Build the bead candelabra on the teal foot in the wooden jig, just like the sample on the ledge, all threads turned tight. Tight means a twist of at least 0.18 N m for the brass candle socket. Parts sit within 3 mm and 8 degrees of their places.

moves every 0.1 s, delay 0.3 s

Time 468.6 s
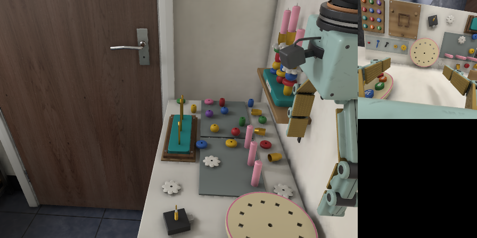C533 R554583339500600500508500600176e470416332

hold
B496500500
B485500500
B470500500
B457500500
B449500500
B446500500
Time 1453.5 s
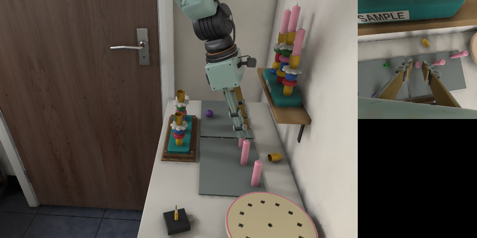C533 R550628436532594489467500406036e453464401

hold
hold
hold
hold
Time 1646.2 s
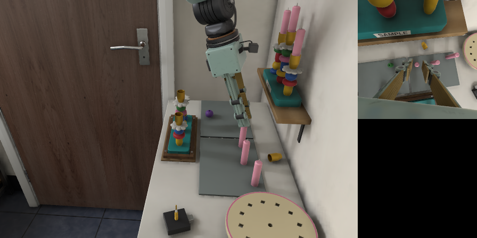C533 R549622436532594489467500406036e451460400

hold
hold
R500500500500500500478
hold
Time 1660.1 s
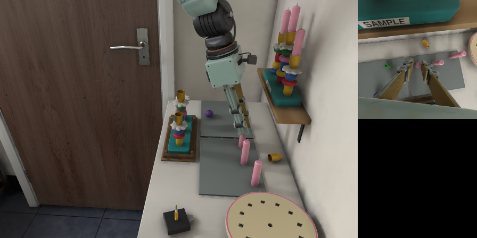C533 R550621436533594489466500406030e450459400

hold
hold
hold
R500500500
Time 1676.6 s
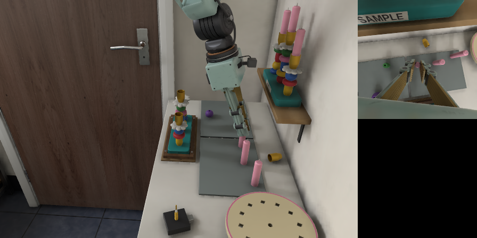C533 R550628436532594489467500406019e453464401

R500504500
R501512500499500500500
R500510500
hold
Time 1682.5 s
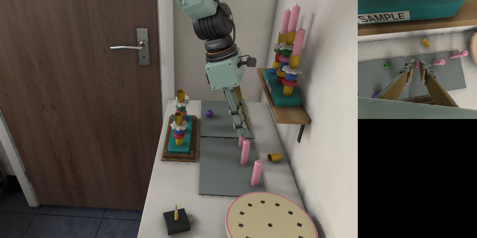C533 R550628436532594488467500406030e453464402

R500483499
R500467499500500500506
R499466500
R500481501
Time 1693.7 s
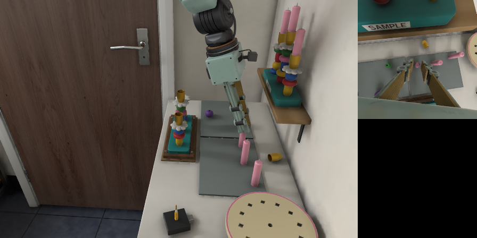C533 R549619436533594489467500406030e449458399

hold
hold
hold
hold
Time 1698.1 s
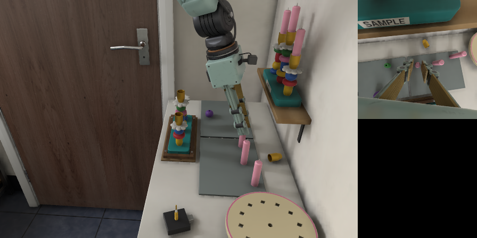C533 R550619436533594489467501406034e451459400

hold
hold
hold
hold
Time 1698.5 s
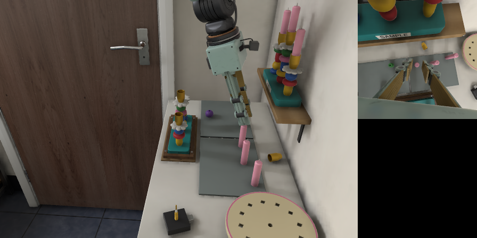C533 R549616436532594489467500406036e449456398

hold
R500515500
R500530500
R501533500
R500522500
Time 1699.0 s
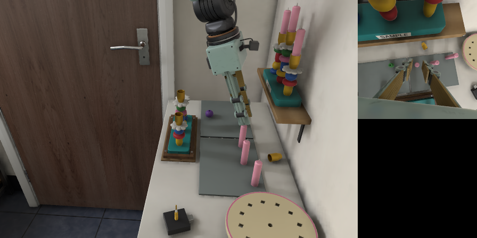C533 R549616436532594489467500406036e450458399

R500509501500500499500
hold
hold
R499500499500500500478
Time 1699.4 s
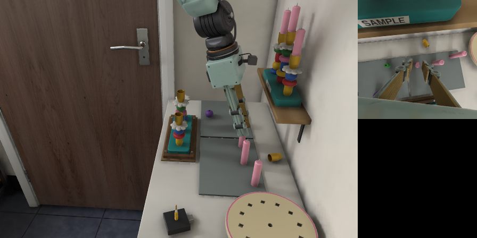C533 R550628436532594489467500406036e453464401

hold
hold
hold
hold
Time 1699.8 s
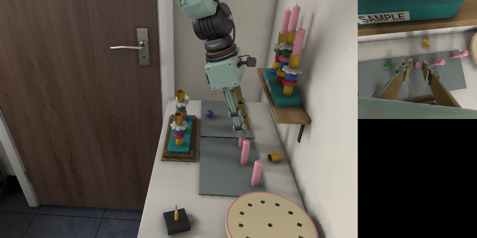C533 R549628436532594489467500406034e453464401

hold
hold
R500500500500500500493
R500500500500500500504
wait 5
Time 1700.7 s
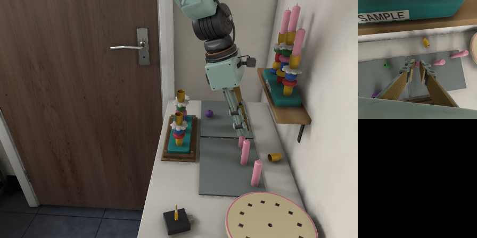C533 R549628436532594489467500406018e453464401

R500491500
R500484500
R500490500
R501504500
R501511500
R500509500
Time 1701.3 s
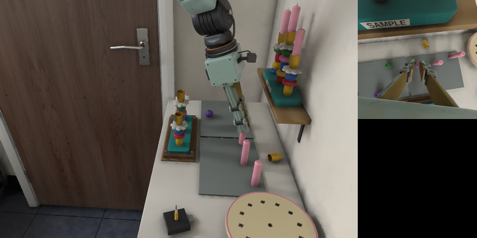C533 R549624436532594489467500406018e451461400

R500506500
hold
hold
hold
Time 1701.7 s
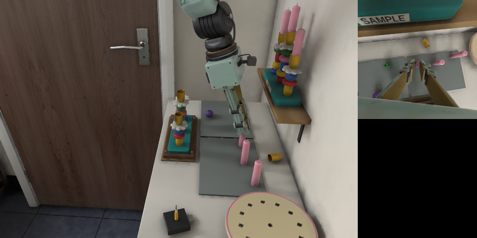C533 R550628436532594489467500406018e453464401

R500501500500500500511
hold
hold
hold
hold
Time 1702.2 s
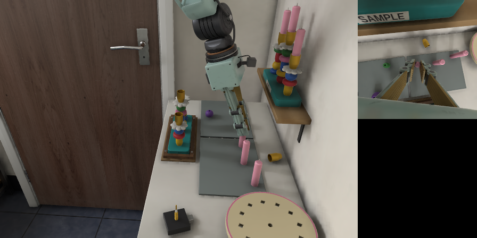C533 R550628436532594489467500406018e453464401

hold
hold
hold
hold
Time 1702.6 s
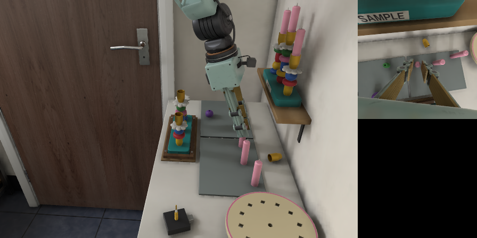C533 R550628436532594489467500406030e453464401

hold
R500482500
R500467500500500500506
R499466500
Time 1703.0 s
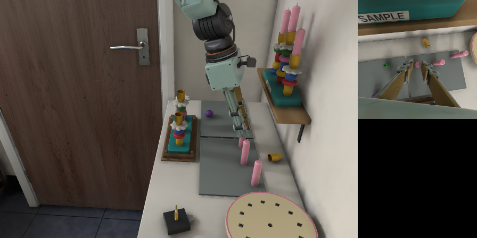C533 R550628436532594489467500406030e453464401

R500481500
R500493500
hold
hold
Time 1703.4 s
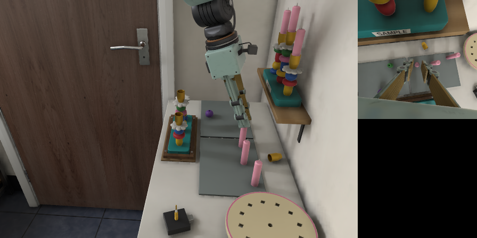C533 R549617436533594489467500406030e449457399

hold
hold
hold
R500516500
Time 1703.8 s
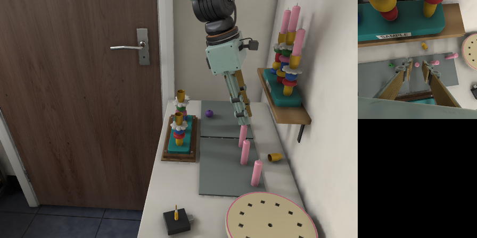C533 R549616436532594489467500406036e449456399

R501530500
R501533500
R500522500
R500510500
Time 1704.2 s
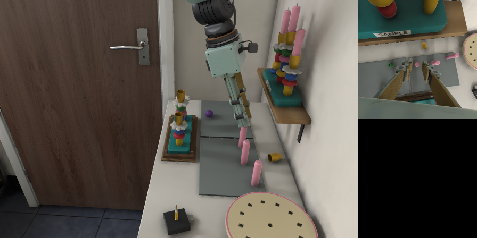C533 R550622436532594489467500406036e451460400

hold
hold
R500499500500500500478
hold
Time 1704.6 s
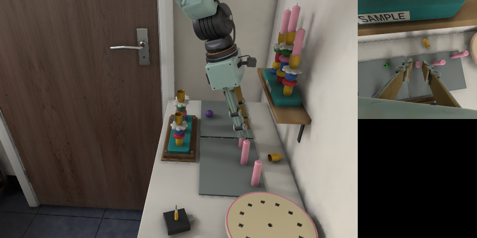C533 R550628436532594488467500406036e453464401

hold
hold
hold
hold
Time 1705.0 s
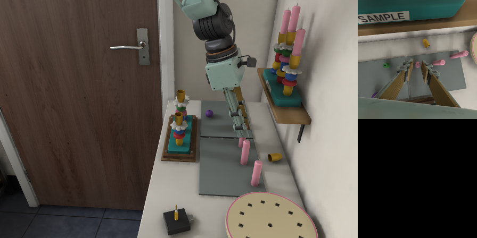C533 R550628436532594488467500406019e453464401

R500500500500500500493
R500500500500500500504
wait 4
R500491500
R500484500
R499490500
R500504500
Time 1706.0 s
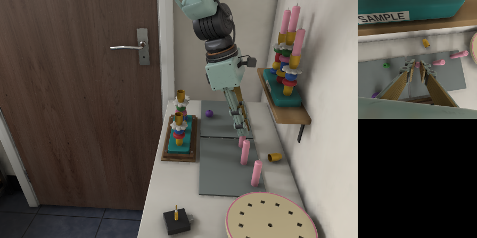C533 R550626436533594489467500406018e452463401

R501512500
R500510500
R500506500
hold
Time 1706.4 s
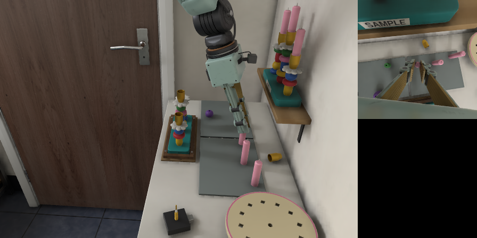C533 R550626436532594488467500406018e452463401

hold
hold
R500501500500500500511
hold
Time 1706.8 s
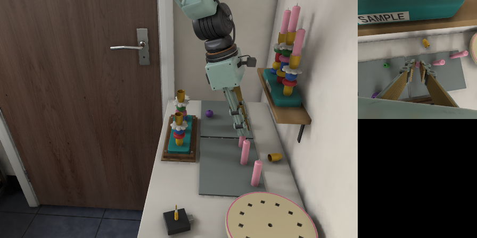C533 R550628436532594489467500406018e453464401

hold
hold
hold
hold
hold
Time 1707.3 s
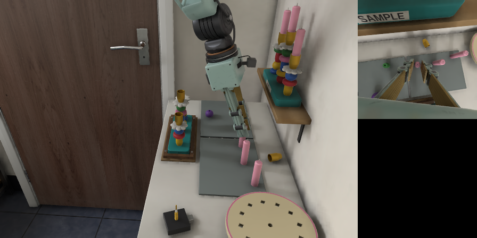C533 R550628436532594489467500406030e453464401

hold
hold
R500482500
R499467500500500500506
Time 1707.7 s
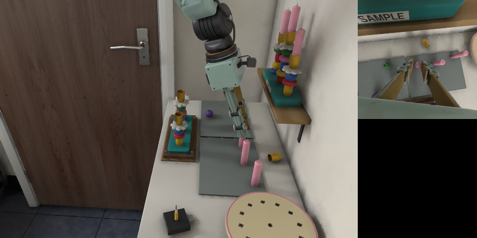C533 R550628436533594489467500406030e453464401

R498466500
R500481501
R500493500
hold
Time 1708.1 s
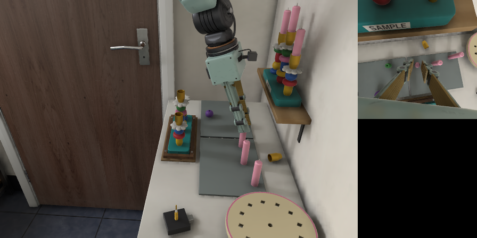C533 R549619436533594489467500406036e449457399

hold
hold
hold
hold
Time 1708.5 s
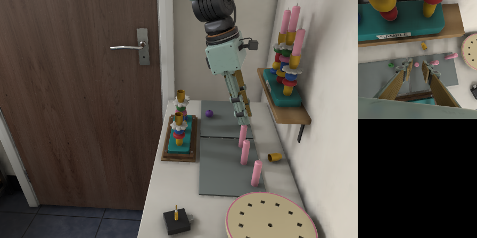C533 R549616436533594489467500406036e449456399

R501516500
R501530500
R502533501
R500522500
R500510500
